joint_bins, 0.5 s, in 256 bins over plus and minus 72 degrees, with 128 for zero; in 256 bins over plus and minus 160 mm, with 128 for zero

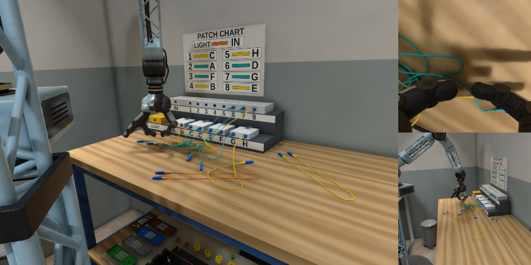R joints 45 49 22 107 -30 30 -79, 621 -299 58, 1 3 -100, 26 96 3, 17, tips 0 -21 158, 30 124 157, 0 19 160, -30 125 157. Torso joints 596. Base. Camera -366 -271 347, 94 -19 -28, -21 -98 -4

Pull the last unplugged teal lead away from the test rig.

126 131 125 129 126 124 129 28 128 128 128 128 128 128 128 128 128 128 128 128 128 128 128 128
